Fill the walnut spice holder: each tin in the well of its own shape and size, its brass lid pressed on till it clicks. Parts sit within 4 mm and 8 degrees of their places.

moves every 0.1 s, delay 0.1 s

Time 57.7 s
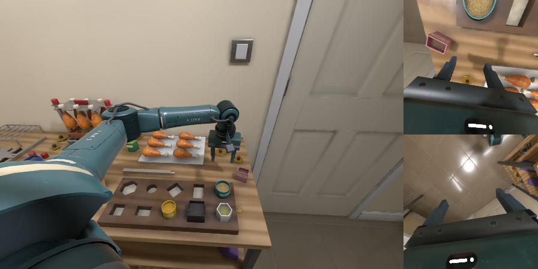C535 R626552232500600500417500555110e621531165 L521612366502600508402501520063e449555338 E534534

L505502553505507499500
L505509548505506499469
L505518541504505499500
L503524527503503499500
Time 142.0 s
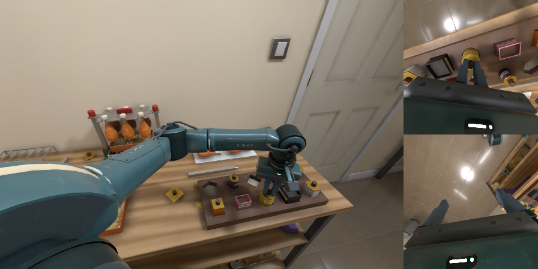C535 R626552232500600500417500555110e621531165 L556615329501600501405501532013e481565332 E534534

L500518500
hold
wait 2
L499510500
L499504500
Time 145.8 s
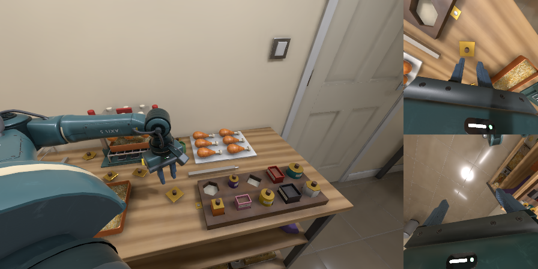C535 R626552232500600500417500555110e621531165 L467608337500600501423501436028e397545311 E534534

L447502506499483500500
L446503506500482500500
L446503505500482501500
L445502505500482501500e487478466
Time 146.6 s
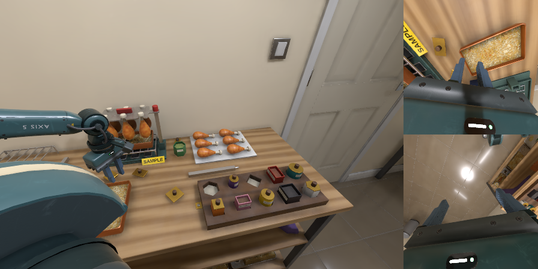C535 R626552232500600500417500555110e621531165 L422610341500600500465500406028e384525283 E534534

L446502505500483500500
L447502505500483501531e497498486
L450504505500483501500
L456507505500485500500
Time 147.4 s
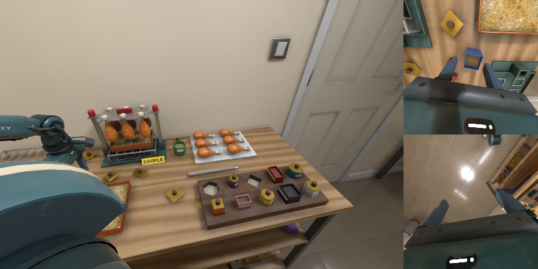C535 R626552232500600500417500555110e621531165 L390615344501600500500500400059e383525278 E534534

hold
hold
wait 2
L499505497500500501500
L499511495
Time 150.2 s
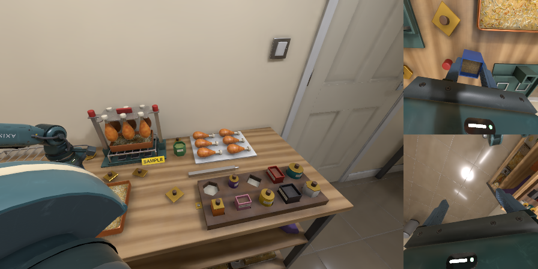C535 R626552232500600500417500555110e621531165 L390620342500600500500500400041e383525279 E534534

L514455501500505500500
L525464501500509500500
L536480501500514500500
L544492502500517500500
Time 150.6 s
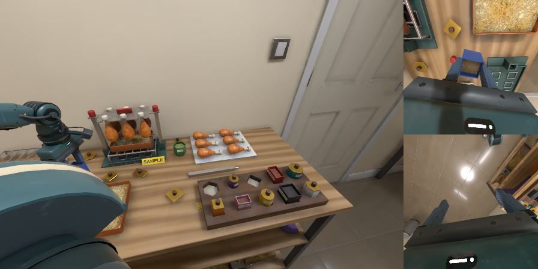C535 R626552232500600500417500555110e621531165 L397601343499600501490500401041e383520274 E534534

L549499502500519499500
L551500502499520499500e501511519
L550500502499519500500e502514523
L551500502500519500500e504515526
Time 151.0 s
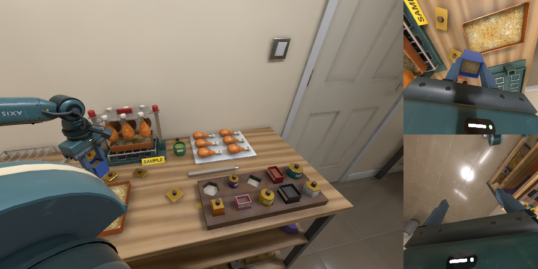C535 R626552232500600500417500555110e621531165 L415600343500600500466500406041e384522279 E534534

L551500502500519500500
L550500502500519499500
L550500502500519499500
L551500502500520500500
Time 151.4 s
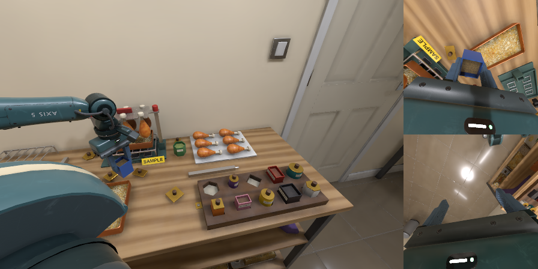C535 R626552232500600500417500555110e621531165 L439600344500600500439500421041e387531294 E534534

L551500502500520500500
L550501502500519500500
L551501501500519499500
L550500502500519499500
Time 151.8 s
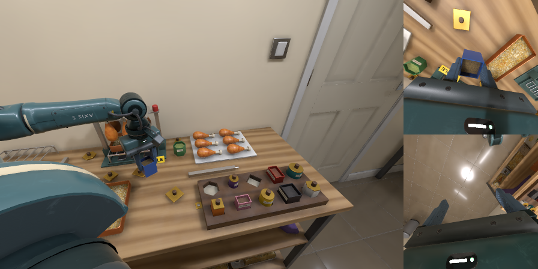C535 R626552232500600500417500555110e621531165 L457600345500600500421500438041e393541306 E534534

L550499502500519500500
L550500502500519500500e541526533
L551500502500519500500e543521530
L550500502500519500500
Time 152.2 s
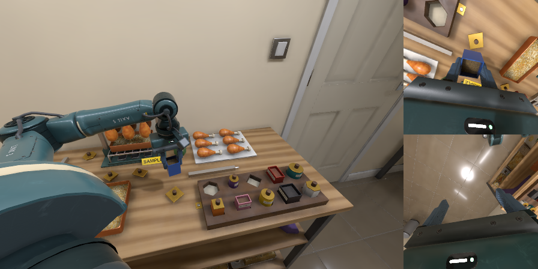C535 R626552232500600500417500555110e621531165 L479600346500600500407500462041e408554321 E534534

L550500502500519500500
L551500502500520499500
L551500502500520499500
L550500502500519499500e548500515
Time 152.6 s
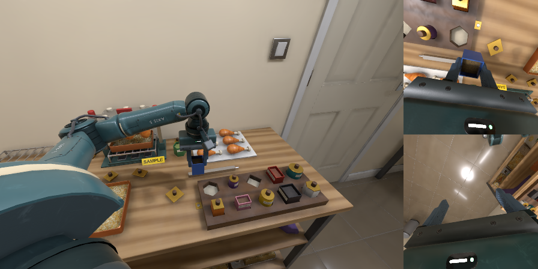C535 R626552232500600500417500555110e621531165 L500600347500600500401500490041e428561331 E534534

L550500501500519500500e547494513
L550500502501519499500e546494509
L551500502501519499500
L551500502500519499500
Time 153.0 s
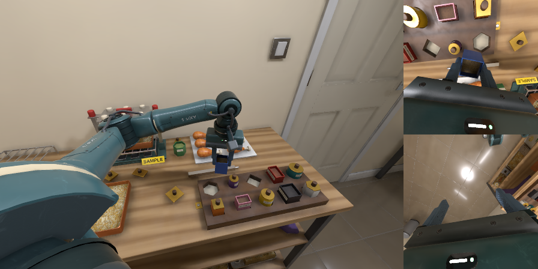C535 R626552232500600500417500555110e621531165 L524600348500600500402500521041e453560337 E534534

L549500502500519500500
L549502502500519499500
L544509501501517499500
L535517501501513499500
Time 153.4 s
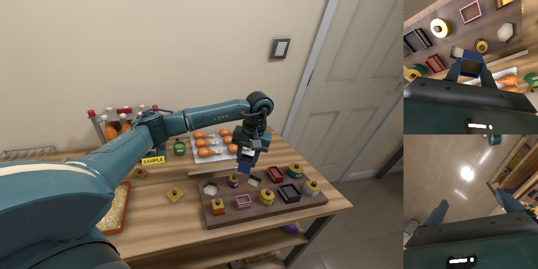C535 R625552232500600500417500555110e621531165 L544601349500600500412500547041e473558336 E534534

L521521501500508499500
L509522501
L502515500500501500500
hold
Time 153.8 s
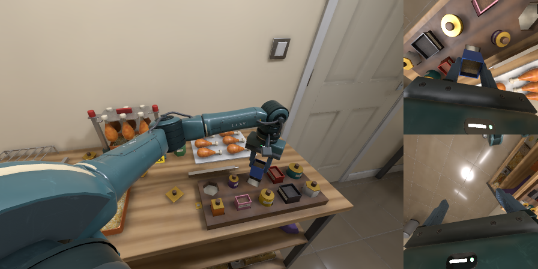C535 R626552232500600500417500555110e621531165 L552608349501600500417500556041e478560334 E534534

hold
hold
L498509502
L498520503500499500500
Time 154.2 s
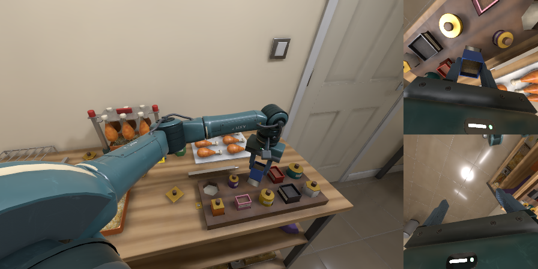C535 R626552232500600500417500555110e621531165 L552610349500600500417500556041e478561334 E534534

L498526502
L499525501
L500519500
L500513500
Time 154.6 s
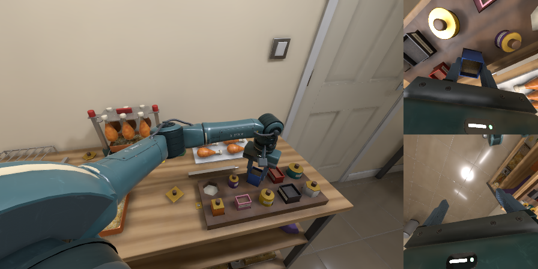C535 R626552232500600500417500555110e621531165 L551620350500600500417500555041e478566333 E534534

L500506500
L500502500
hold
hold
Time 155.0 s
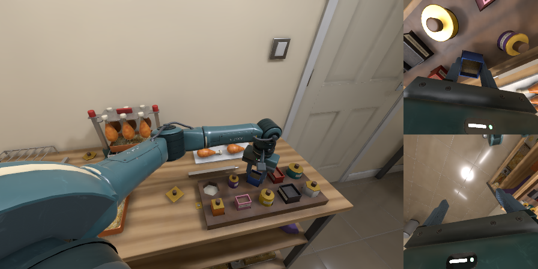C535 R626552232500600500417500555110e621531165 L551622350500600501417500555041e478566333 E534534

L500502500500500500512
hold
hold
hold
hold
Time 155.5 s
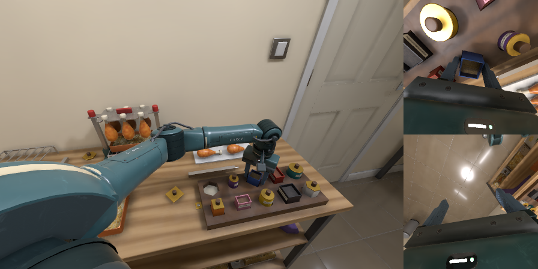C535 R626552232500600500417500555110e621531165 L551623350500600501417500555053e478566332 E534534

hold
L500494500
L500484500
L497471502500499499516
L492461505500496500500
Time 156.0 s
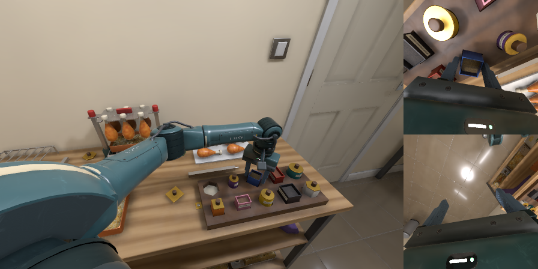C535 R626552232500600500417500555110e621531165 L551620350500600501417500555053e478565333 E534534

L484463510500492500500
L476475516500488500500
L468490520500485500500
L463499524500482500500
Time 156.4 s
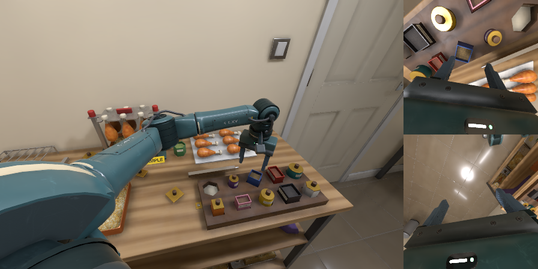C535 R626552232500600500417500555110e621531165 L544606355501600501410500544069e469559337 E534534

L461504524499481501500e469506502
L461504525499481501500
L461504525500481500500
L461504525500481500500
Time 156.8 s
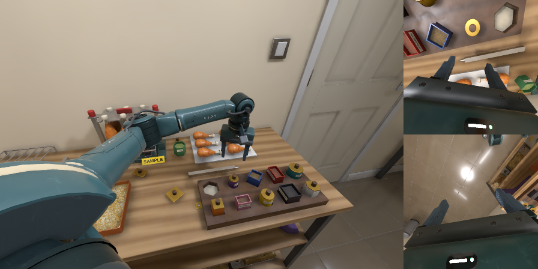C535 R626552232500600500417500555110e621531165 L527607365500600500402500518069e456560337 E534534

L461504525500481500500
L461504525500481500500
L461504525500481500500
L462504525500481501500
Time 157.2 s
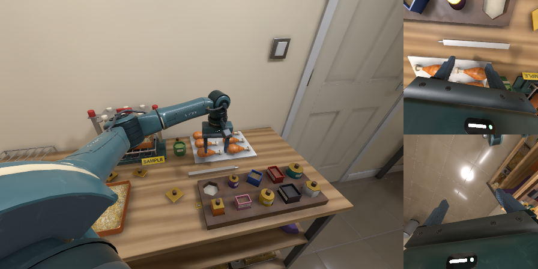C535 R626552232500600500417500555110e621531165 L511608375501600500400501490069e445560336 E534534

L461504525500481501500
L461504525500481500500
L461504525500481500500
L462504525500481500500
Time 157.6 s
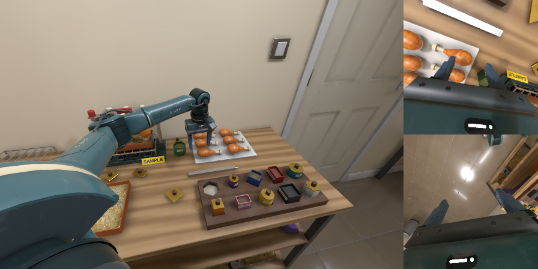C535 R626552232500600500417500555110e621531165 L496610385500600500406500466069e439559335 E534534

L462504524500481500500
L463506523500482500500
L470509519501485501500
L480513513501490501500
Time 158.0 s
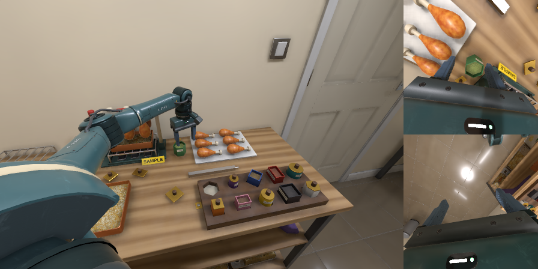C535 R626552232500600500417500555110e621531165 L479612396500600500420500440069e435559334 E534534

L490512507500495500500
L497507503
hold
hold
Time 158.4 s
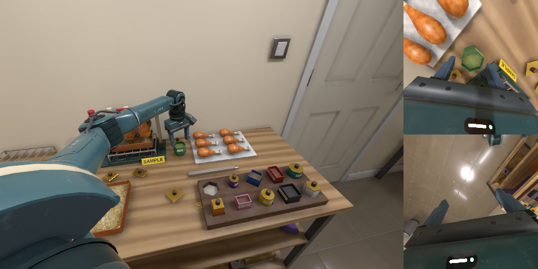C535 R626552232500600500417500555110e621531165 L475616398500600500425500434069e435560334 E534534

hold
L498504498
L496508497500500501500
L497513498
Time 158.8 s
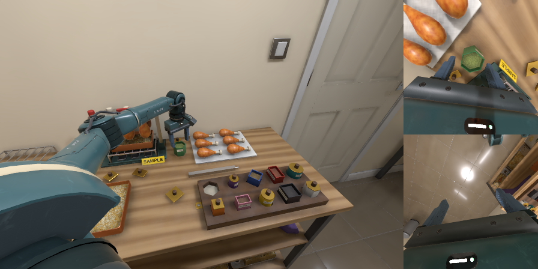C535 R626552232500600500417500555110e621531165 L474618398500600500424500434069e434560334 E534534

L499516500
L500515500
L500512500
hold
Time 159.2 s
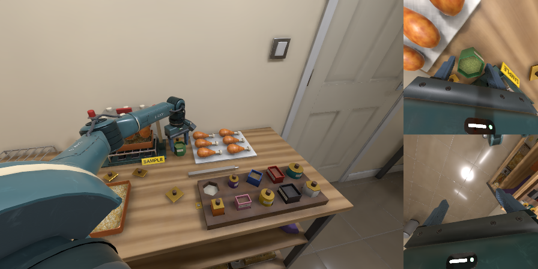C535 R626552232500600500417500555110e621531165 L474624398500600500425500434069e435562334 E534534

L500502500
hold
L499500500500499500460
L499500500500499500460
L500500500500500500460
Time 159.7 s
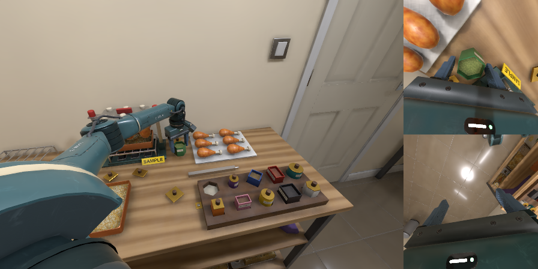C535 R626552232500600500417500555110e621531165 L474624398500600500425500434064e435563334 E534534

L500500500500500500460
L500500500500500500460
L500500500500500500490
L500500500500500500490
L500500500500500500490
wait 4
L500490500
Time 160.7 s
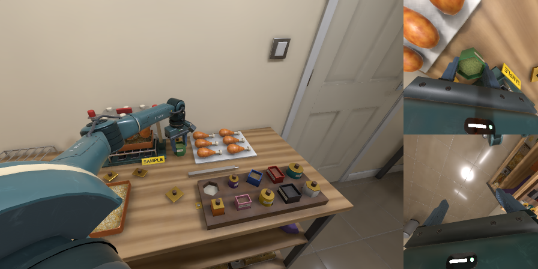C535 R626552232500600500417500555110e621531165 L474624398500600500425500434051e435563334 E534534

L501478499
L503464496500501500500
L506458491500503500500
L511462482500505500500
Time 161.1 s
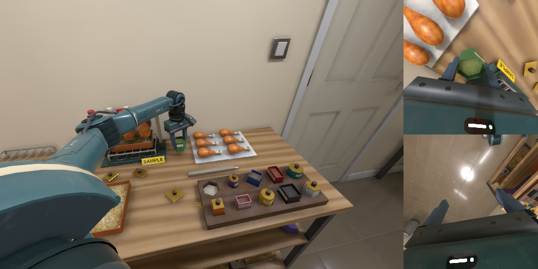C535 R626552232500600500417500555110e621531165 L474614397499600500424500435051e434560334 E534534

L518472471500508500500
L524486462500510500500
L527495457499511500500
L528500454499512500500
